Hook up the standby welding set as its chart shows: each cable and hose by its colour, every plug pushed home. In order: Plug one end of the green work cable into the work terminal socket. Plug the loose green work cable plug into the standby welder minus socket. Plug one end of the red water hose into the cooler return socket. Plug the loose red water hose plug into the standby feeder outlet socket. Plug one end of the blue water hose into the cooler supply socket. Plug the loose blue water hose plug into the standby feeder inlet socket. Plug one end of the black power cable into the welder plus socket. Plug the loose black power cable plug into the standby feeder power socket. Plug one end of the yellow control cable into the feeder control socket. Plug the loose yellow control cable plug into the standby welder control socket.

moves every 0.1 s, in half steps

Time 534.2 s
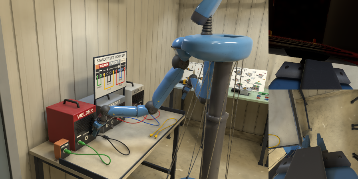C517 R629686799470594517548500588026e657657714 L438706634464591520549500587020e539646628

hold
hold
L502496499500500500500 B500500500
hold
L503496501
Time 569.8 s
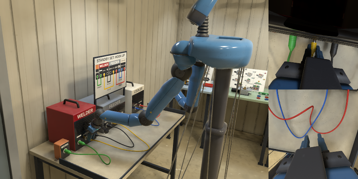C517 R564686736466594506519500598031e615657664 L431706617465591520549500587017e527644578

L476498514
hold
L476498512
hold
hold
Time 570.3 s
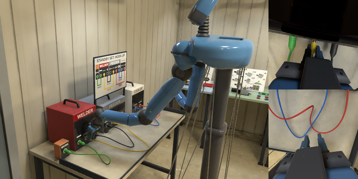C517 R564685735466594506519500598031e615657664 L431706617465592519549500587017e525644579

L485498506
L494498503
L502496500
L504494499
L498494502
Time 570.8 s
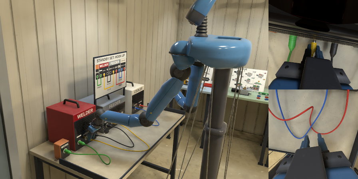C517 R563686736466594506519500598031e615657664 L431705617463591520549500587017e528646578

L491496507
L485498508
L481498511
hold
hold
